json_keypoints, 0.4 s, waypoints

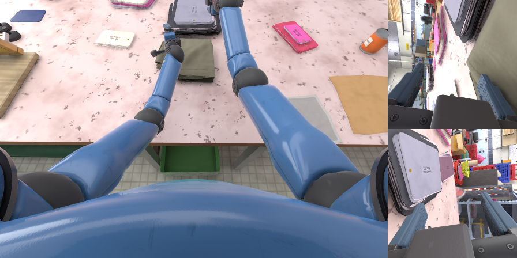R 939 -75 267, 94 21 -28, 27 6 96, 90. L 866 131 121, 93 24 -27, -26 -7 -96, 90. Base. Head 0 64. Camera 92 0 645, 43 0 -90, 0 -100 0
{"right": {"points": [826.5, -99.6, 300.7, 924.0, -78.0, 214.5, 954.0, -71.7, 319.9]}, "left": {"points": [754.6, 102.1, 154.1, 852.0, 126.7, 68.6, 880.8, 134.8, 174.3]}, "base": [0.0, 0.0, 0.000], "head": [0.000, 1.121]}

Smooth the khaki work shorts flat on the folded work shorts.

{"right": {"points": [826.4, -99.6, 300.9, 924.0, -77.9, 214.7, 954.0, -71.7, 320.1]}, "left": {"points": [789.9, 115.8, 156.7, 888.4, 135.6, 71.2, 917.6, 142.4, 176.9]}, "base": [0.1, 0.0, 0.000]}
